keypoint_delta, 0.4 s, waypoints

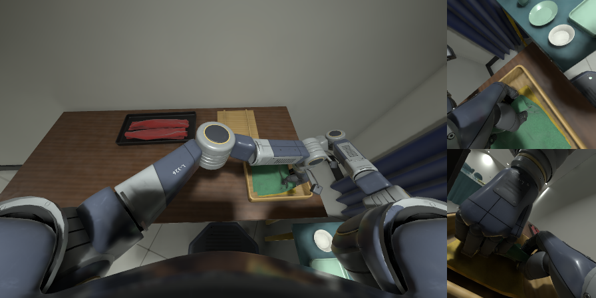R 259 621 330, -49 87 -6, -87 -50 -4, 1, tips 16 42 123, 21 57 124, 4 58 124, -12 54 122, -27 56 109. L 264 622 224, -48 88 -1, -88 -48 -4, 1, tips 16 -42 122, 21 -58 124, 4 -58 124, -12 -55 122, -28 -57 109. Base. Head 0 57. Camera 673, 0 84 54, 100 0 0

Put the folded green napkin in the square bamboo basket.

R505505500493497500501501500t501506498i500496499m500499500r500501500l500500500 L505505499501500502493496502t501494498i500504499m500500500r500500500l500499500
